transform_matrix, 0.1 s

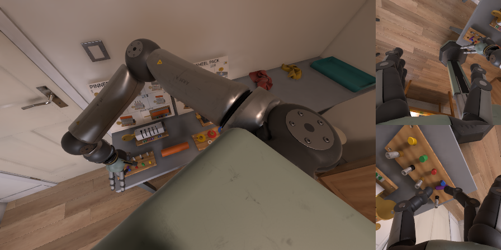R 437 59 69, 4 -5 -100, -66 75 -6, 21, tips 0 -20 145, 23 102 130, 0 19 146, -23 102 130. L 454 323 430, 0 0 -100, 0 -100 0, 126, tips 0 76 145, 23 -74 147, 0 -74 147, -23 -74 147. Base. Head -41 56. Camera 108 -44 691, 42 -37 -83, -66 -75 0
right matrix: -0.750 -0.660 0.042 0.437 -0.662 0.748 -0.049 0.059 0.001 -0.065 -0.998 0.069; gripper: 0.021; thumb: 0.000 -0.020 0.145; index: 0.023 0.102 0.130; middle: 0.000 0.019 0.146; ring: -0.023 0.102 0.130
left matrix: 1.000 0.000 -0.002 0.454 0.000 -1.000 0.000 0.323 -0.002 0.000 -1.000 0.430; gripper: 0.126; thumb: 0.000 0.076 0.145; index: 0.023 -0.074 0.147; middle: 0.000 -0.074 0.147; ring: -0.023 -0.074 0.147
base: 0.000 0.000 0.000
head: -0.722 0.972

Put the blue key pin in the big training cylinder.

right matrix: -0.750 -0.660 0.043 0.434 -0.661 0.749 -0.045 0.066 -0.002 -0.062 -0.998 0.059; thumb: 0.000 -0.021 0.145; index: 0.023 0.103 0.129; ring: -0.023 0.103 0.129
left matrix: 1.000 0.000 -0.001 0.454 0.000 -1.000 0.001 0.322 -0.001 -0.001 -1.000 0.430
